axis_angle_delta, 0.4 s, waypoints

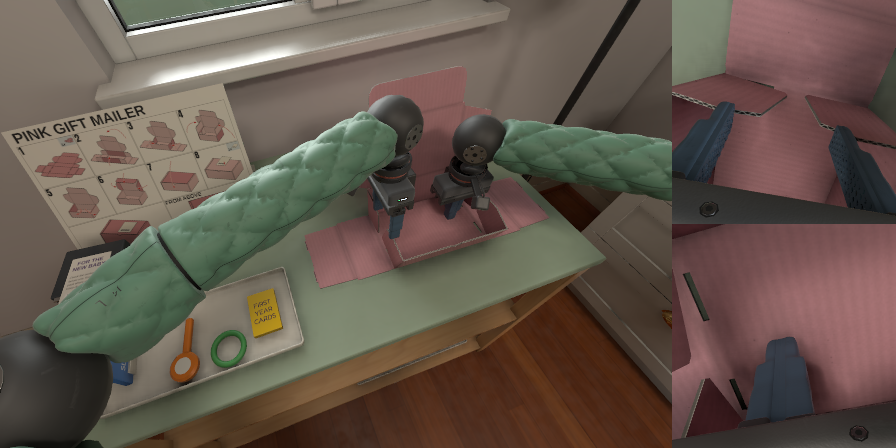R 855 -170 15, 0 0 -100, -5 100 0, 0. L 826 3 94, -7 0 -100, 100 6 -7, 71. Base. Camera 482 161 579, 59 -9 -80, -23 -97 -6

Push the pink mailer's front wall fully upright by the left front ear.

right position: 0.0 0.0 -1.3; rotation: 0.06 1.00 -0.03 0.2
left position: 0.4 -0.1 -1.7; rotation: -0.27 0.96 -0.02 0.9; gripper: 4.9
base: 0.0 0.0 0.0
